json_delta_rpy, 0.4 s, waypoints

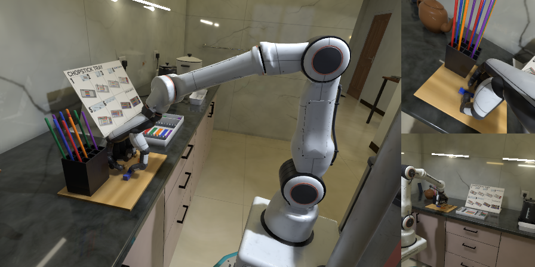R 573 160 877, -15 17 -97, 96 24 -11, 11, tips 25 43 155, 25 90 156, 9 62 105, -14 58 94, -30 55 85. Base. Camera 162 647 1309, 31 -85 -42, -92 -37 9

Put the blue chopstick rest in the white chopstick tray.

{"arm": {"position": {"x": -1.1, "y": 1.6, "z": -11.7}, "rotation": {"roll": 0.1, "pitch": -0.1, "yaw": 0.0}, "grip": 0.09, "thumb": {"thumb_x": -1.0, "thumb_y": 0.4, "thumb_z": 0.1}, "index": {"index_x": -0.2, "index_y": 0.0, "index_z": -0.3}, "middle": {"middle_x": 0.0, "middle_y": 0.2, "middle_z": 0.3}, "ring": {"ring_x": 0.0, "ring_y": 0.1, "ring_z": 0.2}, "little": {"little_x": 0.4, "little_y": 0.0, "little_z": 0.0}}, "base": {"forward": 0.1, "left": 0.0, "turn_left": 0.0}}
